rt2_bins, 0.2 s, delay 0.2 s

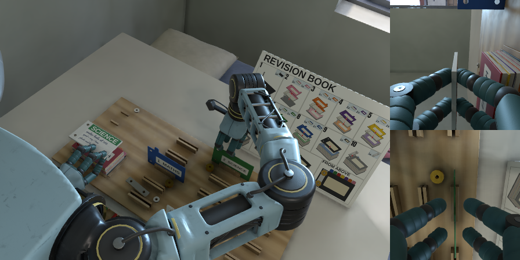R 545 -238 115, 0 1 -100, 100 -8 0, 17, tips 19 -16 131, 19 17 131, -19 16 131, -19 -17 131. L 349 62 89, 100 -7 -1, -1 0 -100, 0, tips 18 7 130, 19 -8 130, -19 -8 131, -19 7 130. Base. Camera -67 -373 897, 60 24 -77, 47 -88 9

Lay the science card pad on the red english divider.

0 128 128 119 128 128 128 216 128 128 128 128 128 128 128 128 128 128 128 128 128 128 125 125 135 128 255 128 128 128 128 128 128 128 128 128 128 128 128 128 128 128
